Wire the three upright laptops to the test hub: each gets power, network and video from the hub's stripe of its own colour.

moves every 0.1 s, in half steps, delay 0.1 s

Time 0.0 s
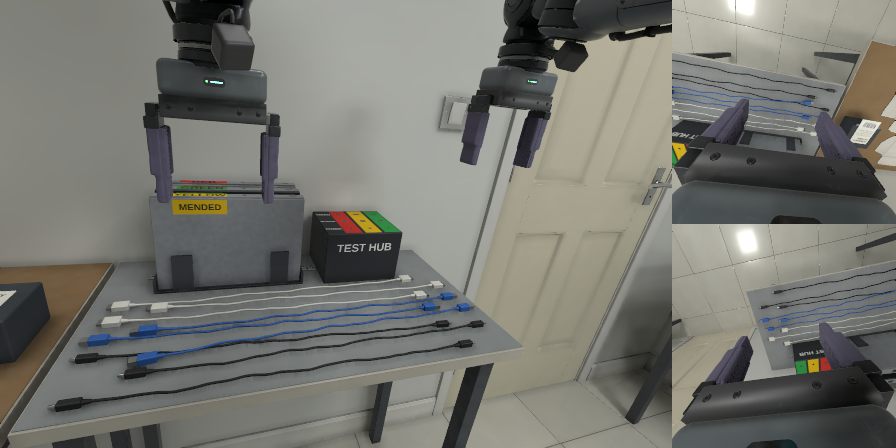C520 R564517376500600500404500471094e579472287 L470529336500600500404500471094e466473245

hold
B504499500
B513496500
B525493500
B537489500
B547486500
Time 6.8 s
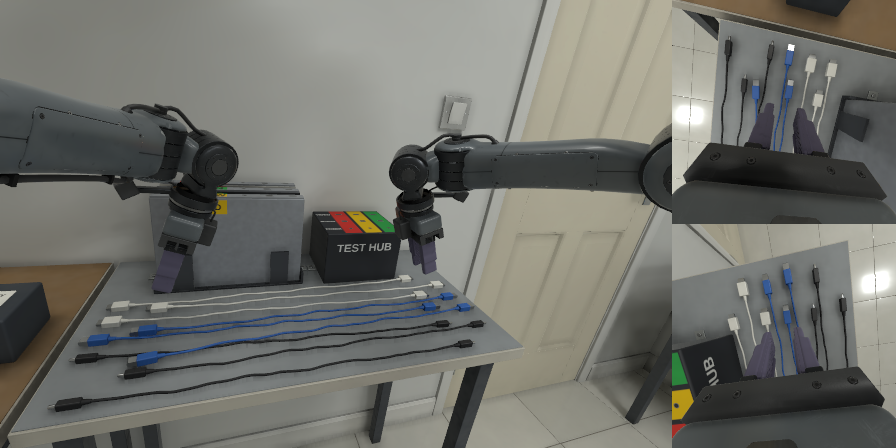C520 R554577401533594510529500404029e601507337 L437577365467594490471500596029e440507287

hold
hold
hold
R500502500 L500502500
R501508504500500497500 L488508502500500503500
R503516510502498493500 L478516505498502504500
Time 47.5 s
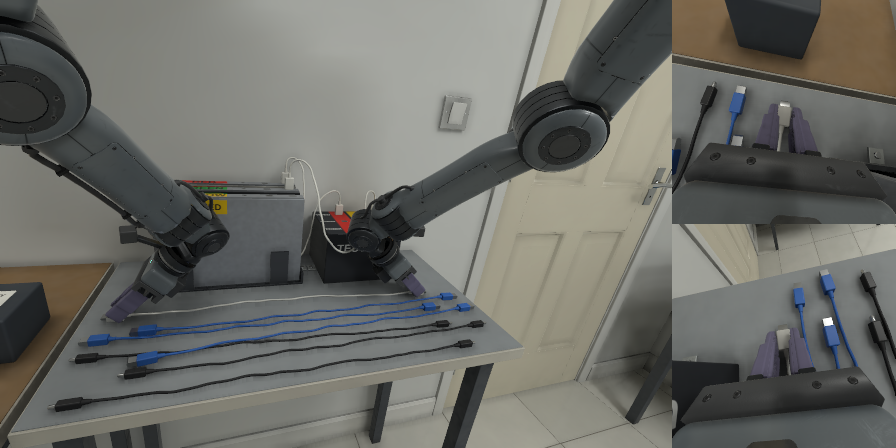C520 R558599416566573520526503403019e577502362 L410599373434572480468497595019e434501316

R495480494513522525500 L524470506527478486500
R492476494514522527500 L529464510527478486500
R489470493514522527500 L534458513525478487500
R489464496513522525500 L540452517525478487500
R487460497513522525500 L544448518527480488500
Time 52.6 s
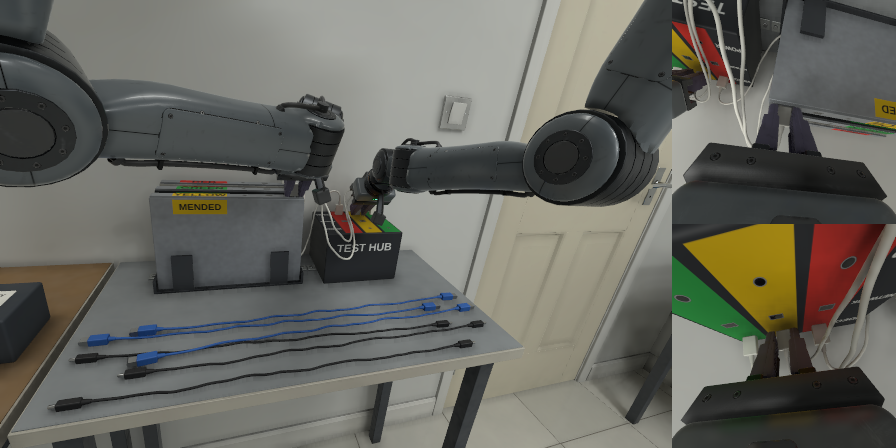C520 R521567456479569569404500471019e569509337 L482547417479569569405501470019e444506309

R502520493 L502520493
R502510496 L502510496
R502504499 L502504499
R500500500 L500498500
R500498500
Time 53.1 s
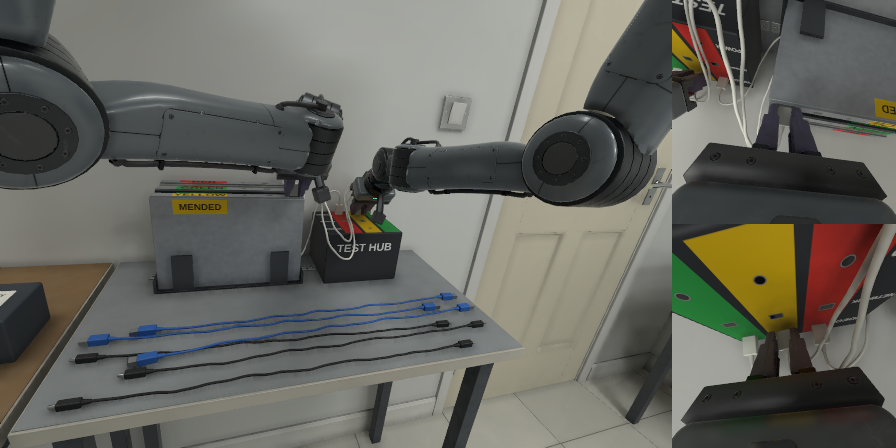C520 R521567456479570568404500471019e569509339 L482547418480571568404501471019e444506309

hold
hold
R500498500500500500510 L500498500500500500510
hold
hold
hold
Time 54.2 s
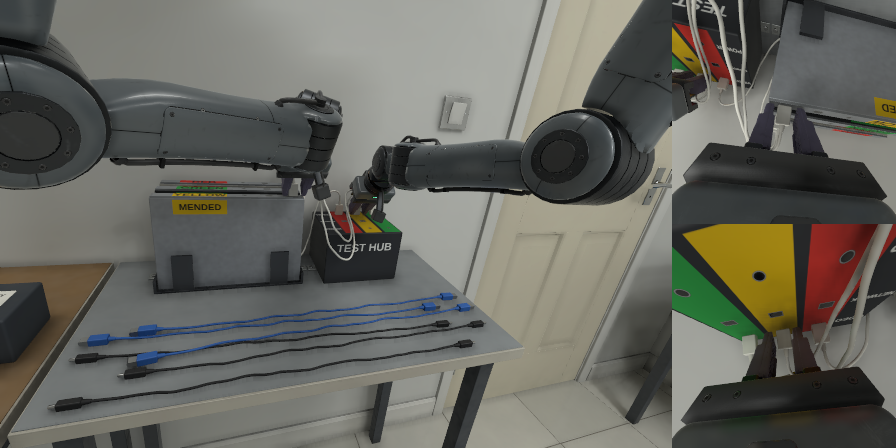C520 R521566457479571568404500471029e569509339 L482546417480571567404501471029e444506309

hold
R504500492498494494500 L499500496494504505500
R510494481492486484500 L500498487483512511500
R519490469487480475500 L498498481476518515500
R525488461486478473500 L489498478473520514500
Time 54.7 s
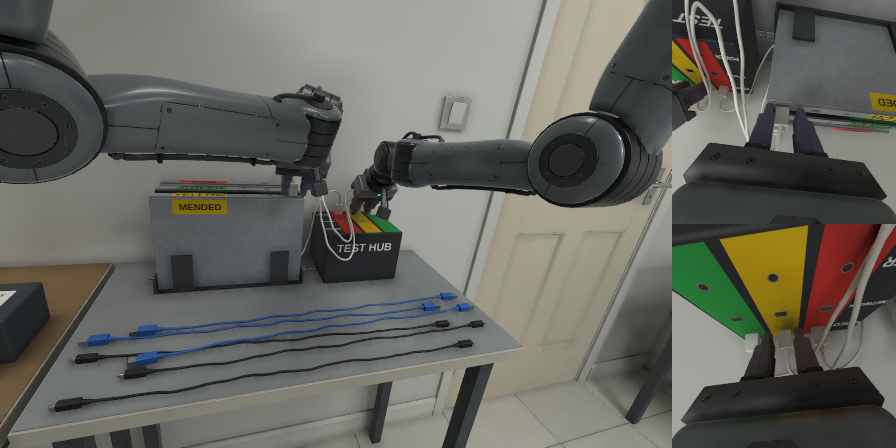C520 R523565453481576562408508462029e572510338 L482546415480577561403491479029e442505311

R531488453487478475500 L481500471473520514500
R536486449488480473500 L475502466473520514500
R541488446487480472495 L469506466473520514495
R542492447487480472500 L466508466473522514500
R546498449486480473500 L462512464472522513500
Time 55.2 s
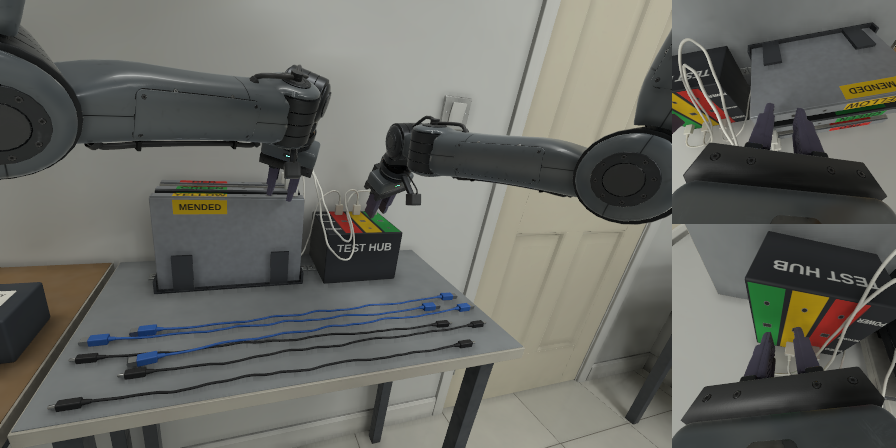C520 R533561439492587549422525443029e586511336 L474547406479587544403475503028e439505307

R548504448486480473500 L458516462472520513500
R547510451486480473500 L455520462473520514500
R547518453486478473500 L453522461475520513500
R547524459484478474500 L453528461475520513500
R546528462484480474500 L453532461473520514500
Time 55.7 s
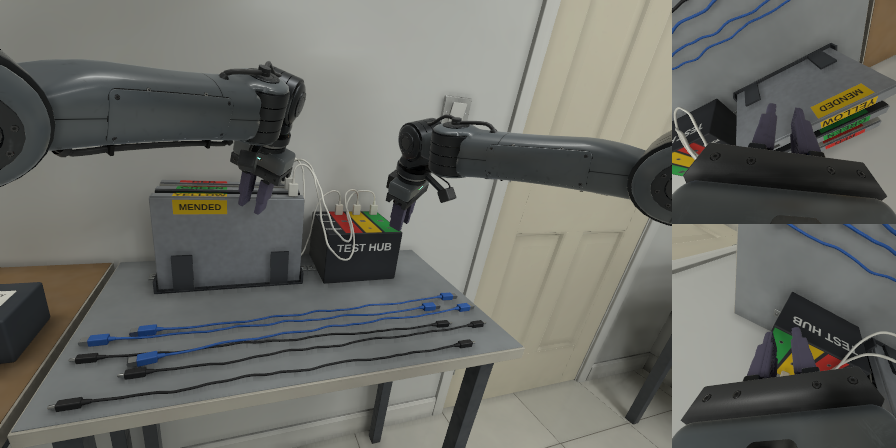C520 R546565425506593536443533425024e600509336 L462553395474593525410467529024e438506301

R543532467486480473500 L453536461473520514500
R544534471487478472500 L453540461475522513500
R544536474486478473500 L454544460473522512500
R541538477486480473500 L456546459472520513500
R537538482486480473500 L455548462473520514500
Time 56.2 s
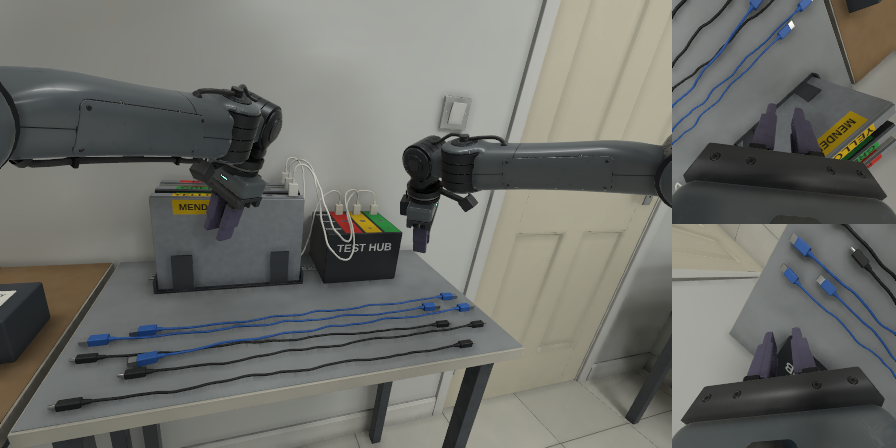C520 R557573418522594527466534412024e607507339 L450563386467594509422467553024e436506297

R537540485486480473500 L455550462473522514500
R535538486484480474500 L458552462475522513500
R534538488484480474500 L461552462475520513500
R531536493485478476500 L462552464473520512500
R529534494485478476500 L464550465472520513500
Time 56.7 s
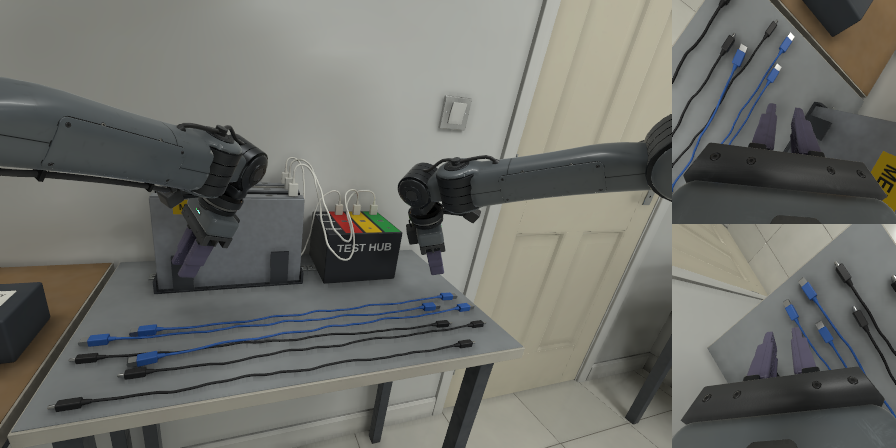C520 R567584414541589521492526404024e608504346 L439577375454589493439474575024e433505297

R527530495485478476500 L468548467473522514500
R524526498487478475500 L470544470475522513500
R522522498487478475500 L474538475475520513500
R517518499487478475500 L479532481475520513500
R514514501487478475500 L484524484475520513500
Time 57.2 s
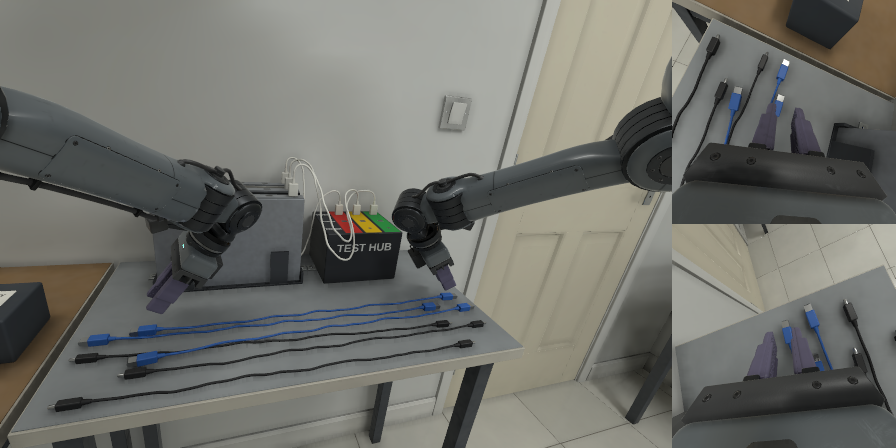C520 R574592413559578520520510403024e604502355 L430590366439577481460490591024e432503304

R510508502487480475500 L488514489476518512500
R507502499491484479500 L492506494482512507500
R502500499495492491500
L502500499500502500500
R500500500
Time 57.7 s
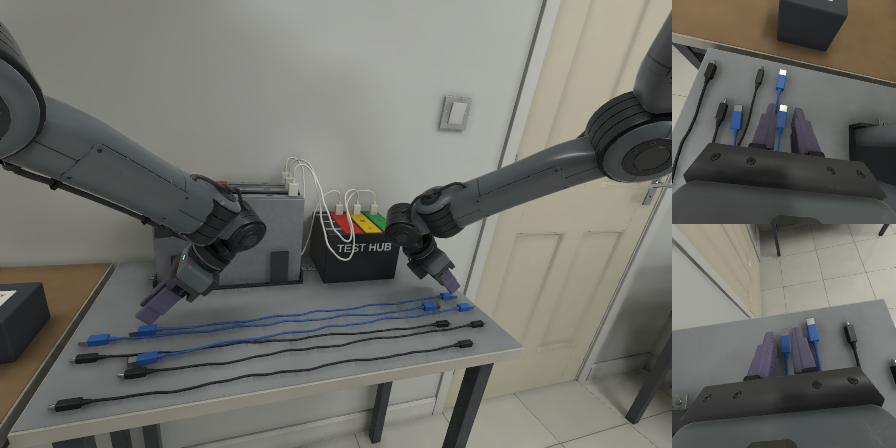C520 R576593413567571522532500405024e600502359 L428592365433571478469500595024e434503308

L500500500500500500500
R498502501500504500500 L498504501
R498508501500508500500 L498510501
R498514501500510500500 L499514498
R498518501502510499500 L499518498
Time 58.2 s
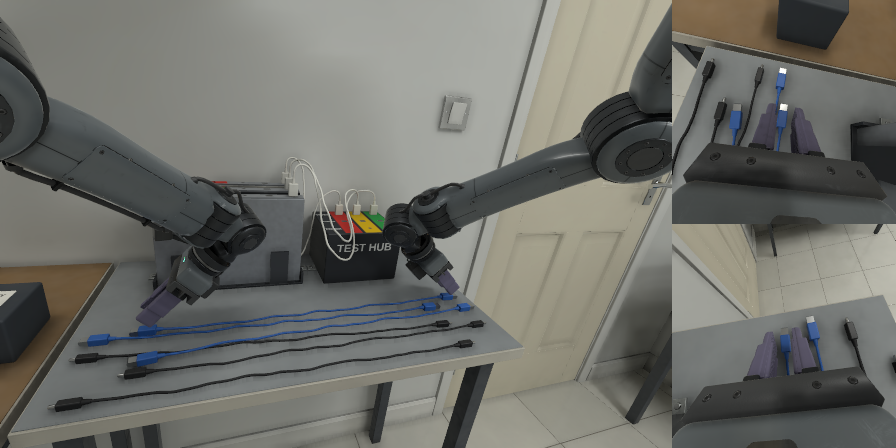C520 R576595414568571519527499404024e596502359 L428594365433571478469500595024e434503309

R497518500502508499500 L500520500
R497518500 L501518502
R500514500 L500514500
R502510499 L500510500
R500508500 L500506500
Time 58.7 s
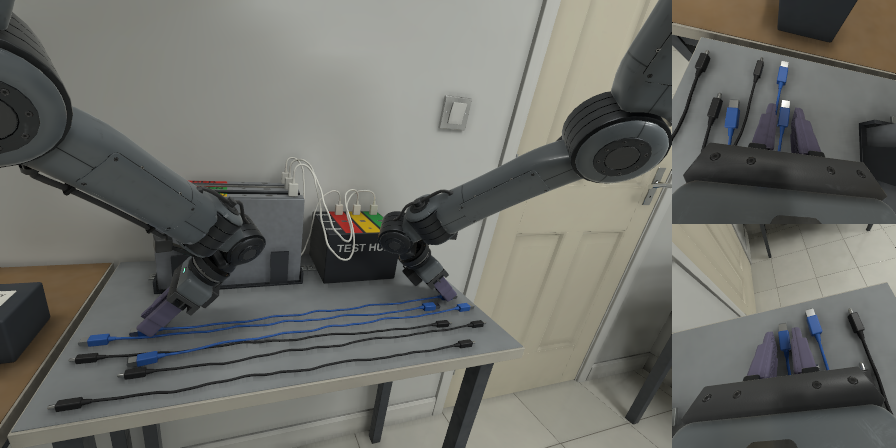C520 R576599413569570517524500403024e592503360 L427598365433571478469500595024e437503310

hold
hold
R500500500501500502476 L500500500500500500476
hold
hold
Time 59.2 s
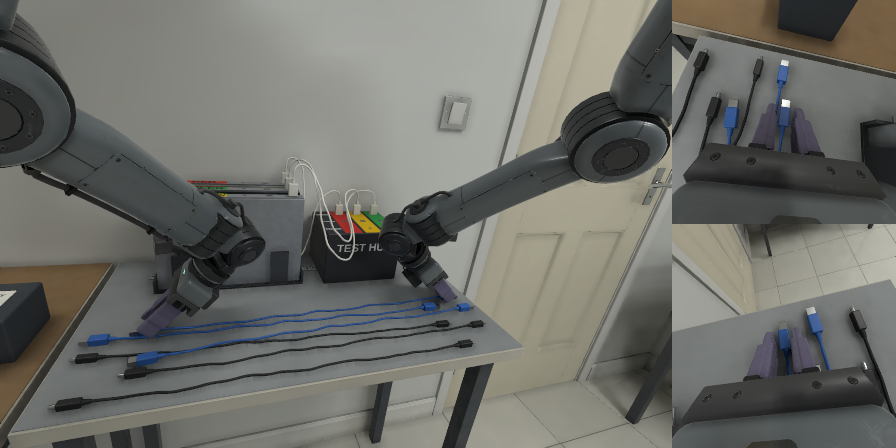C520 R575600414569571517524501403024e591503360 L427599364433571478469500595018e437503311

hold
hold
hold
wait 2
R493492498505510512500 L507492505511492494500
R486484499511518522500 L510482510524484488500
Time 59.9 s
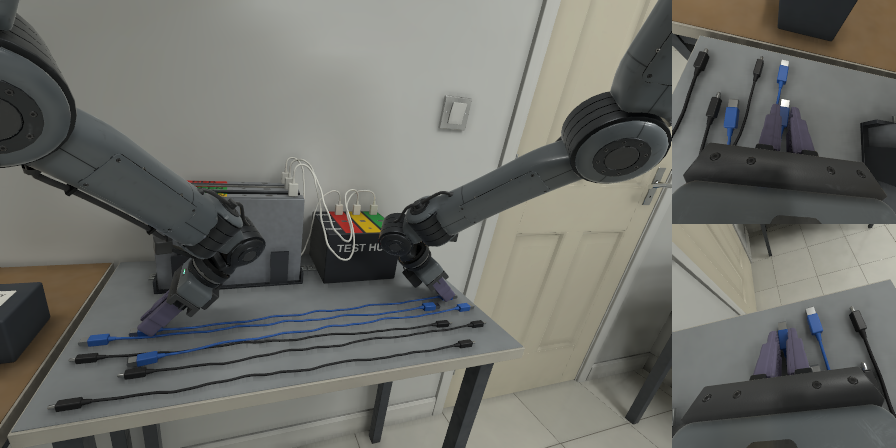C520 R575599413568571517523501403014e591503360 L428598365433571479469499595014e437503311

R483478498515520524500 L515472511527480486500
R479474499516520526500 L517462514527480486500
R476468502516522526500 L521454519527480486500
R473464502516522526500 L523448522526480484500
R467462501513520525500 L525442524526480484500
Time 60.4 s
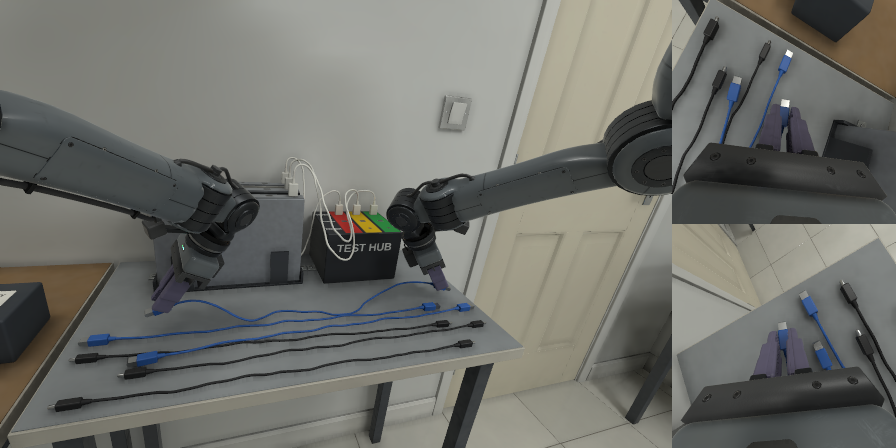C520 R569592414552584516500518402014e601504353 L433588369448584488450482585014e432504300

R466460502513520525500 L524438526525480487500
R463456505516520526500 L527434530525480487500
R460454508516520526500 L531432534525478487500
R458454509515520524500 L532430536527478486500
R455454509516522526500 L530428540528480487500
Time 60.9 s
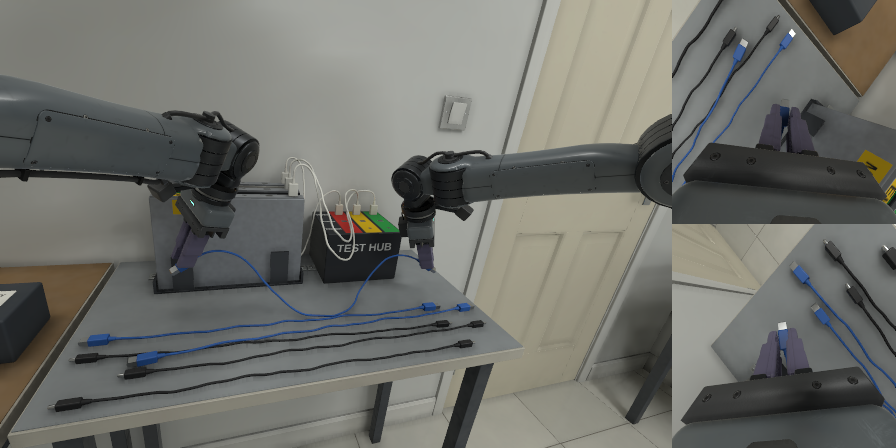C520 R558578415532593521473530408014e605506343 L441568378463593503430470564014e434506291

R452454511514522527500 L530428543527480488500
R452452514514520527500 L531428547527480486500
R450454518516520526500 L532430551527480486500
R448458519516520526500 L532434551527480486500
R448460522516520526500 L530438555527480486500
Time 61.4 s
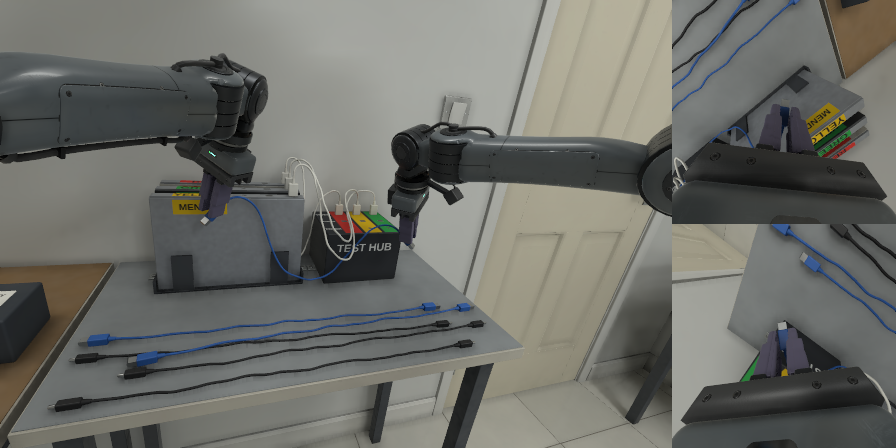C520 R544566419513595530448532421014e601508339 L450549391473594521415467541014e437507294

R448462525514520527500 L530444558526480484500
R448468528514520527500 L529454564525478487500
R446474529516520526500 L526462569525478487500
R446482532516520526500e465506498 L523476572525478487500
R448490535516520526500e455508493 L523488575525478487500
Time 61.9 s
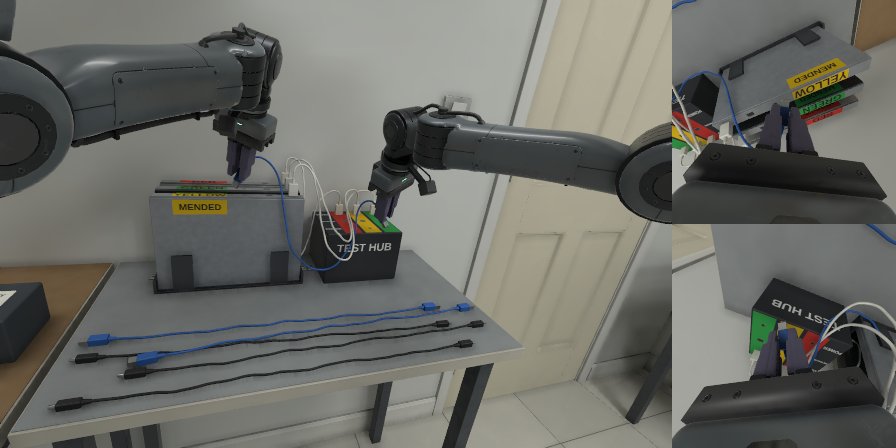C520 R531558426498591541428527436014e596509338 L457537407479591537406472517014e441507302

R450500534514520527500e455506490 L518498576528478487500
R454504535514520527500e457504489 L516506575528480487500
R458508534516520526500e456504487 L513512572527480486500
R460512533516520526500e459502488 L510516569527478486500e546502521
R465512529516520526500 L510518559527478486500
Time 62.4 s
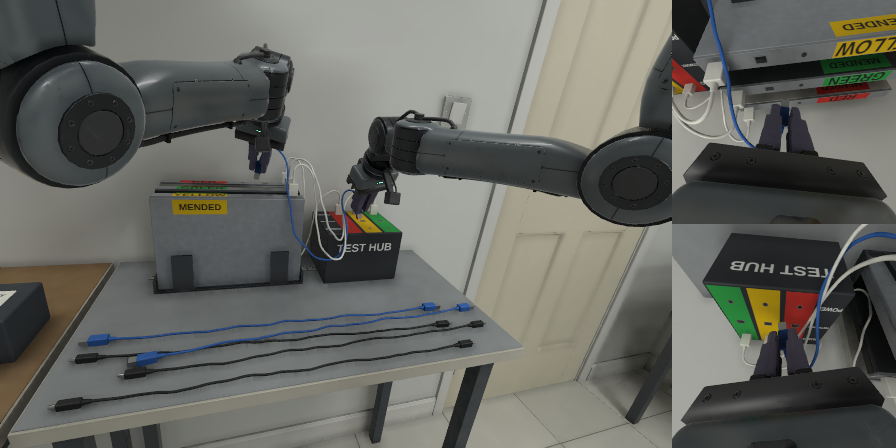C520 R518559436486582555412515455014e583511336 L461538428481582554402484491014e448506312

R474510524513520525500 L508516548525480487500
R483510517512518521500 L501512533524482488500
R488506510511512517500 L499508521520484489500
R494502505506508511500 L502506509511490494500
L503502503506496498500
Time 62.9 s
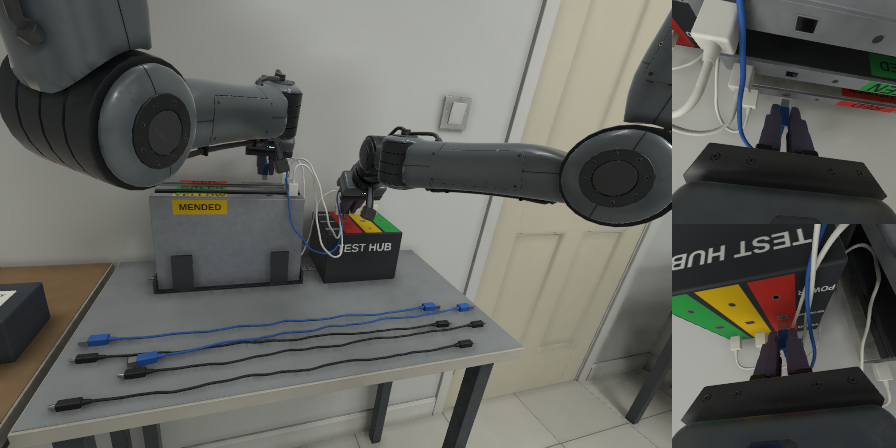C520 R513561441480572567405501470014e576511332 L463541438480571567404499472014e458507314

R498500501501500502500
hold
R501500502 L500500500
hold
hold
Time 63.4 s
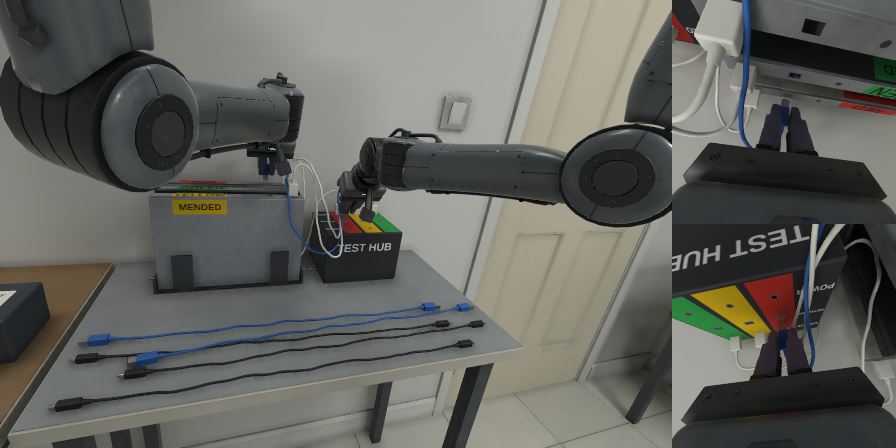C520 R512561441479571568404500471014e575511332 L463542438479570568404500471014e459507313

hold
R500502497 L497504500500498497500
R500506497501500502500 L497506500502498496500
R500508497 L499506498
R500508497 L500506500
R500508500 L498508501
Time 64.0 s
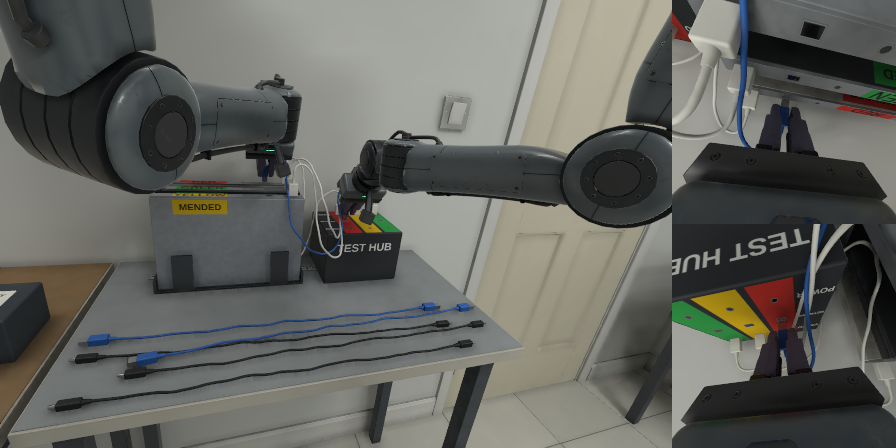C520 R512562441479570568404499471014e575511331 L462543438480570568404502470014e459507313

R500512500 L500512500
R500516500 L502516499
R500520497 L500520497
R501526494500500500500 L501528494
R501530492 L502532490
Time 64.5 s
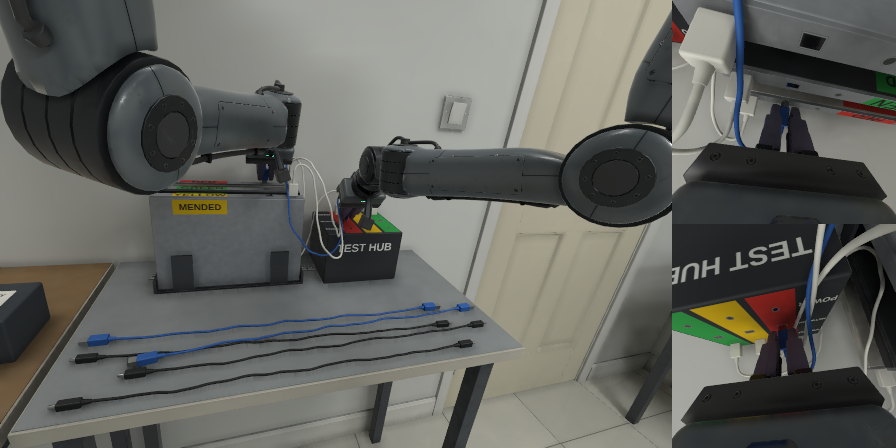C520 R512565441479570568404499471014e575511331 L462545439480569569404502470014e460508312

R502534490 L504534489
R504534489 L503536487
hold
R504528489
R502518493 L501520492
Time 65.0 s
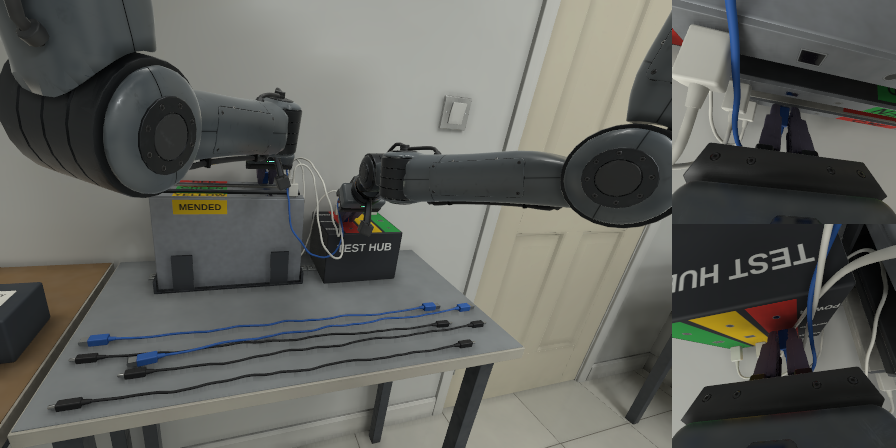C520 R512567441478568570404499471014e576511330 L462547439479567571405502470014e460508311

R502510496 L501510494
R500504497 L499504498
R500498500 L500498500
hold
hold
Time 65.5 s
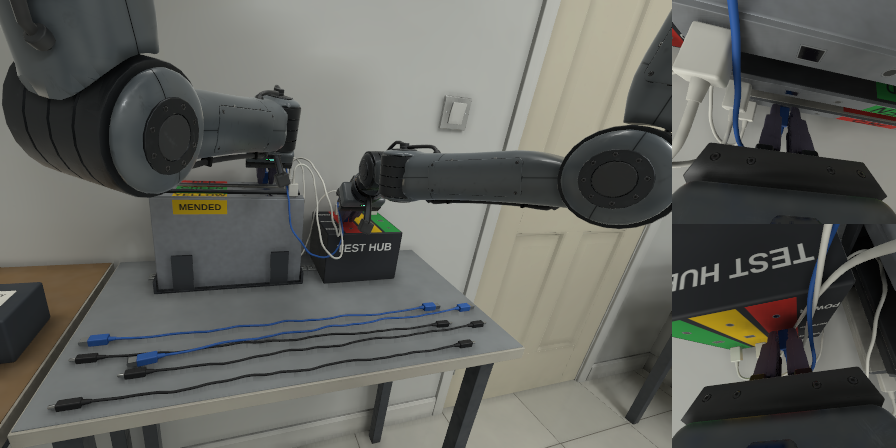C520 R512567441479570568404499471014e575511331 L462547438480570569404502471014e460508312

R500498500500500500510 L500498500500500500510
hold
hold
hold
hold
hold
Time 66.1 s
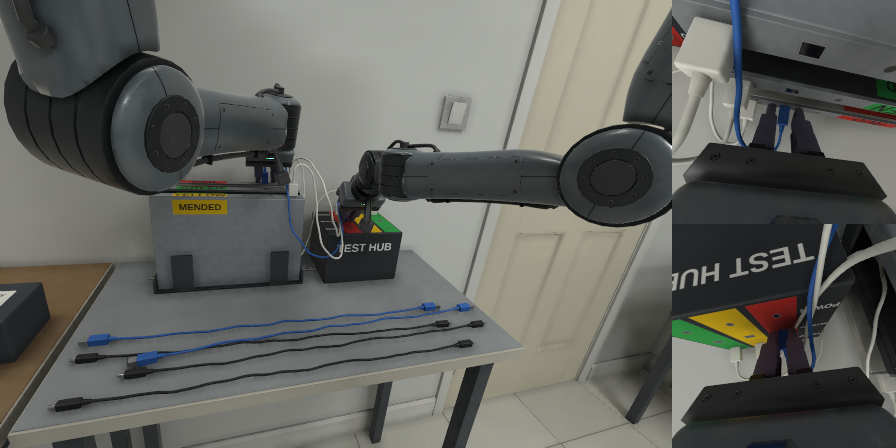C520 R512566441479570568404499471024e575511331 L463546439480570569404502471024e460508313

R502500496499498498500 L499502496498502501500
R505498488494490489500 L499496483489508506500
R511494478488482479500 L498490466479516512500
R517492473486480473500 L493486451474520516500
R523490468486478473500 L490486441472520516500
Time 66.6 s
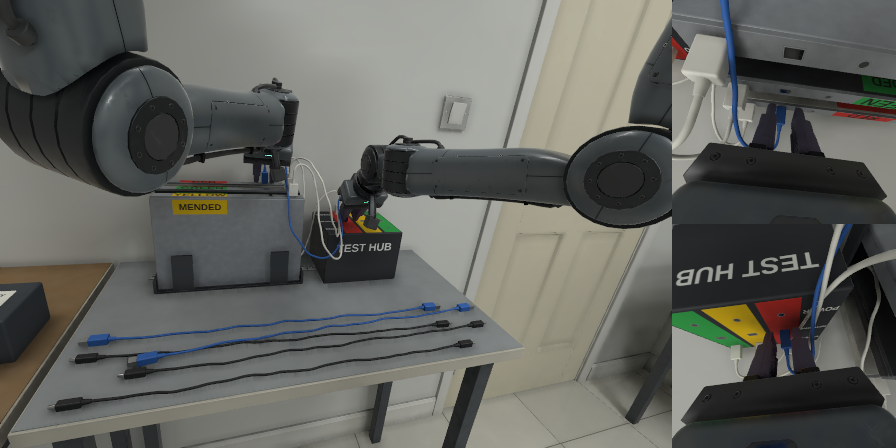C520 R514565438481576562408507462024e579511333 L462545433481576563403493479024e455508311

R529490463487478475500 L482486432472520516500
R535492461486480473500 L479488427473520514500
R537496459484480474500 L473492424473522514500
R538500461484478474500 L470498423472522513500
R541506461486478473500 L468506423472522513500
